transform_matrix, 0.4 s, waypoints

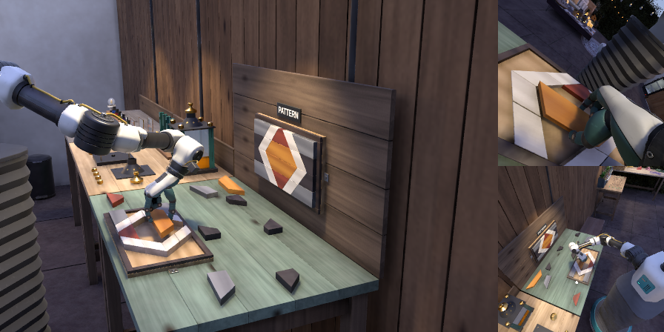R 204 -544 64, -2 1 -100, -71 71 2, 29, tips 15 14 124, 14 73 125, 7 45 63, -10 42 56, -22 42 51. Base. Camera -1015 -1329 622, 89 36 -27, 37 -93 -1
matrix: -0.706 -0.708 -0.018 0.204 -0.708 0.706 0.014 -0.544 0.003 0.022 -1.000 0.064; gripper: 0.029; thumb: 0.015 0.014 0.124; index: 0.014 0.073 0.125; middle: 0.007 0.045 0.063; ring: -0.010 0.042 0.056; little: -0.022 0.042 0.051
base: 0.000 0.000 0.000

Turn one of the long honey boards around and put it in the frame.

matrix: -0.700 -0.714 -0.029 0.199 -0.714 0.700 0.008 -0.546 0.014 0.026 -1.000 0.058; gripper: 0.014; thumb: 0.016 0.037 0.120; index: 0.017 0.051 0.120; ring: -0.010 0.042 0.057
